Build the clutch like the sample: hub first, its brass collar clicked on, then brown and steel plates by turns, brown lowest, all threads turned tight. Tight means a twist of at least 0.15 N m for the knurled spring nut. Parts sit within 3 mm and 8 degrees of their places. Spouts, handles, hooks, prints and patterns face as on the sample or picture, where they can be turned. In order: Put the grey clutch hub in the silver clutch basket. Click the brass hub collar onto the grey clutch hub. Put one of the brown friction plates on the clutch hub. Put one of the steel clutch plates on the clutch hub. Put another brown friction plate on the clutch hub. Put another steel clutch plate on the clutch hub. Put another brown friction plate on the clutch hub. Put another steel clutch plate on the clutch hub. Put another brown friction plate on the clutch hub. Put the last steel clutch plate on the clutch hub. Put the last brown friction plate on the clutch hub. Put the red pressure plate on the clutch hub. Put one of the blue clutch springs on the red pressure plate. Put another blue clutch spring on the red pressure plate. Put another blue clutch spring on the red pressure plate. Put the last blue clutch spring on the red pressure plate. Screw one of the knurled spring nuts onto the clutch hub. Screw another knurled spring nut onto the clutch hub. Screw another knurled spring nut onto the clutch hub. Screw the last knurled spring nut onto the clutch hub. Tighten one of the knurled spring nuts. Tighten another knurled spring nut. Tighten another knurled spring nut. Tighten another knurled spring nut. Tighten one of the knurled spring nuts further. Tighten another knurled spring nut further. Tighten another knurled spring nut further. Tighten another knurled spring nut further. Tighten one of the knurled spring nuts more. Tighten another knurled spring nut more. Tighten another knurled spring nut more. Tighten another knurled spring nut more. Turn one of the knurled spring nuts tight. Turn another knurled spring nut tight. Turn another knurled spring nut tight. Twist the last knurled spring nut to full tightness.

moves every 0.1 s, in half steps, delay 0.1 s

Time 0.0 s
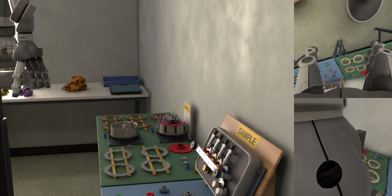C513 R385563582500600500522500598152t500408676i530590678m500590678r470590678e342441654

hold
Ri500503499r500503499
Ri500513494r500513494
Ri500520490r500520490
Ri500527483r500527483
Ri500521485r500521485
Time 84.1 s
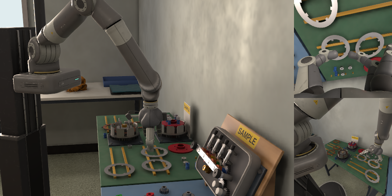C513 R504630591500600504505496600027t500474658i530624657m500524660r470624657e444482593

R519508458500480500500
R519508458498480500500
R517510458498480498500
R515516465500480498500
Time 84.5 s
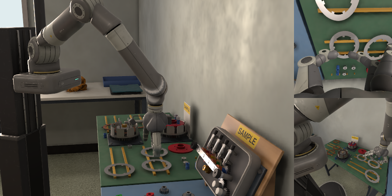C513 R508632582499600504489496599027t500474658i530624657m500524660r470624657e444488587

R512520471500482500500
R510522477500484500500
R509522483500486500500
R505520488498490500500
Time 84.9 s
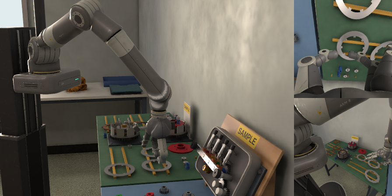C513 R510636575499600504475496597027t500474658i530624657m500524660r470624657e444495583

R501514492498494500500
hold
hold
R500500500500500498500
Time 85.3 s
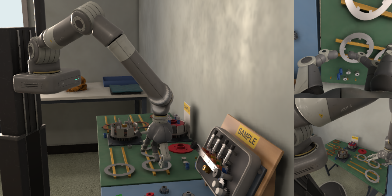C513 R511639573498600503470496595027t500474658i530624657m500524660r470624657e445498582

hold
hold
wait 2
R500502502500502500500
R500506502500506500500
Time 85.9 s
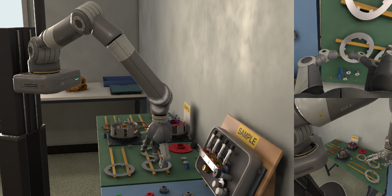C513 R511639573499600503470497595027t500474658i530624657m500524660r470624657e445498582

R502512502500510500500
R502518500500512500500
R500522500
R500522500500502500500
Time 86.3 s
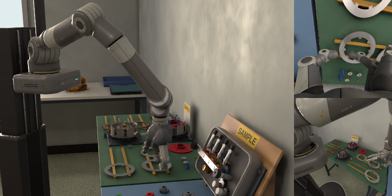C513 R511642573499600503476497597027t500474658i530624657m500524660r470624657e446499583

R500520500
R500516498
R500510498
hold
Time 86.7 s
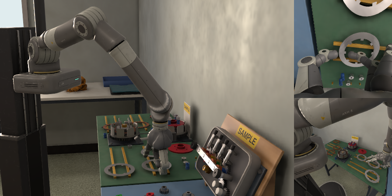C513 R511646573499600503477496597027t500474658i530624657m500524660r470624657e447503582

hold
hold
Rt500504500m500495500
hold
Rt500504500m500495500
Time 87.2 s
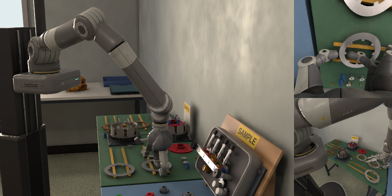C513 R511647573499600503477497597023t500475658i530624657m500522660r470624657e447503582

Rt500503500m500495500
Rt500503500m500495500
Rt500503500m500495500
Rt500500499m500498498
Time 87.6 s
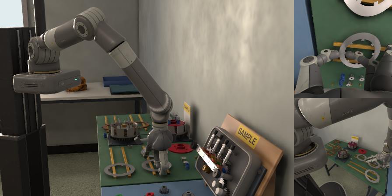C513 R511647573499600503477497597016t500478658i530624657m500517660r470624657e447503582

Rt500501498i500497503m500496497r500496504
Ri500495504r500494505
Rt500503499i500495504m500495499r500493506
Ri500496503
Ri500494504r500495504
